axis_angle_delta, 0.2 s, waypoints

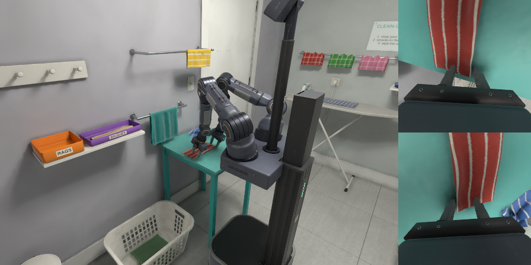R 491 -185 31, 35 -1 -94, 94 -2 35, 44. L 496 12 31, 35 -1 -94, -94 3 -35, 44. Base. Camera -431 1030 796, 61 -69 -40, -75 -67 1

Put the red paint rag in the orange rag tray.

right position: -0.1 0.0 1.4; rotation: -0.02 1.00 0.00 3.4
left position: 0.0 -0.1 1.5; rotation: -0.09 1.00 0.00 3.0
base: 0.0 0.0 0.0
